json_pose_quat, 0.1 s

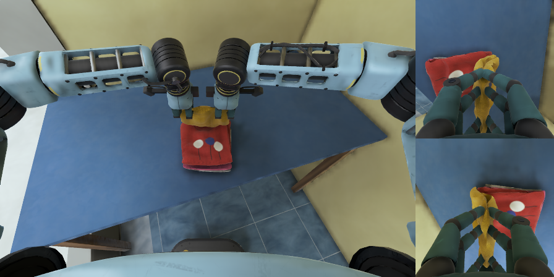R 519 -49 196, 34 0 -94, -94 1 -34, 2, tips 20 -7 131, 19 11 131, -19 10 131, -19 -9 132. L 520 72 195, 33 0 -94, 94 -1 33, 0, tips 18 2 130, 19 -7 131, -19 -12 131, -19 6 131. Base. Head 0 56. Camera 126 0 614, 56 0 -83, 0 -100 0
{"right": {"position": [0.519, -0.049, 0.196], "rotation": [0.119, -0.694, 0.700, -0.121], "gripper": 0.002, "thumb": [0.020, -0.007, 0.131], "index": [0.019, 0.011, 0.131], "middle": [-0.019, 0.010, 0.131], "ring": [-0.019, -0.009, 0.132]}, "left": {"position": [0.520, 0.072, 0.195], "rotation": [0.121, 0.699, 0.695, 0.119], "gripper": 0.000, "thumb": [0.018, 0.002, 0.130], "index": [0.019, -0.007, 0.131], "middle": [-0.019, -0.012, 0.131], "ring": [-0.019, 0.006, 0.131]}, "base": [0.000, 0.000, 0.000], "head": [0.000, 0.978]}

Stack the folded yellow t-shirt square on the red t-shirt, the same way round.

{"right": {"position": [0.504, -0.049, 0.185], "rotation": [0.122, -0.693, 0.699, -0.124], "gripper": 0.000, "thumb": [0.019, 0.021, 0.112], "index": [0.019, -0.030, 0.101], "middle": [-0.019, -0.030, 0.100], "ring": [-0.019, 0.032, 0.099]}, "left": {"position": [0.505, 0.072, 0.184], "rotation": [0.126, 0.698, 0.694, 0.123], "thumb": [0.018, -0.023, 0.113], "index": [0.019, 0.033, 0.099], "middle": [-0.019, 0.029, 0.101], "ring": [-0.019, -0.033, 0.099]}}
